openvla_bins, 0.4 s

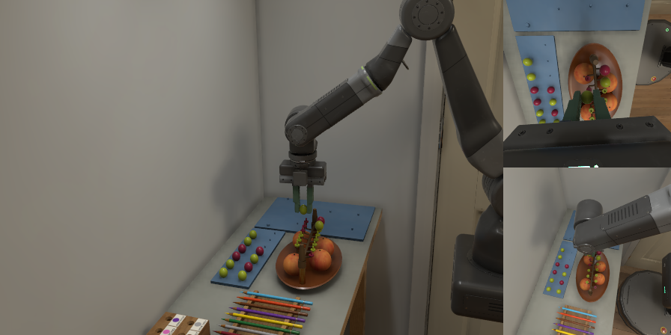R 132 102 1356, 5 94 34, 96 5 -28, 20. Camera 703, -5 -94 -34

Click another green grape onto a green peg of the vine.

151 147 113 127 125 127 1
